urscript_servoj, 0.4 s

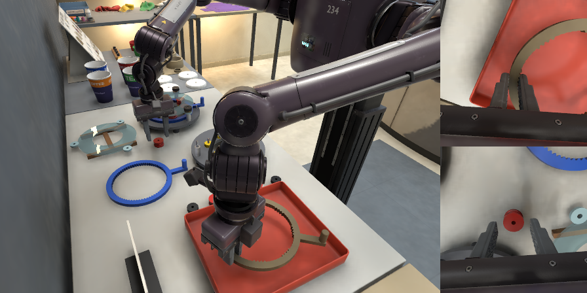R joints 102 18 -124 71 -65 20 54, 583 -143 40, 0 0 -100, 100 0 0, 46. L joints 108 42 -128 75 -68 19 55, 569 336 62, 0 -1 -100, -92 -38 0, 13. Torso joints 717. Base. Camera 719 587 519, -35 -73 -59, -90 43 1
servoj([1.7833, 0.3171, -2.1582, 1.2437, -1.1318, 0.3513, 0.9441]) # right
rq_move(149) # right
servoj([1.8794, 0.7304, -2.2266, 1.3080, -1.1862, 0.3366, 0.9591]) # left
rq_move(225) # left
set_torso([0.717])
set_base([0.000, 0.000, 0.0000])

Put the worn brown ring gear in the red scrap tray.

servoj([1.7827, 0.3157, -2.1587, 1.2409, -1.1318, 0.3525, 0.9431]) # right
servoj([1.8438, 0.7173, -2.2269, 1.2895, -1.1661, 0.3244, 0.9615]) # left
rq_move(255) # left
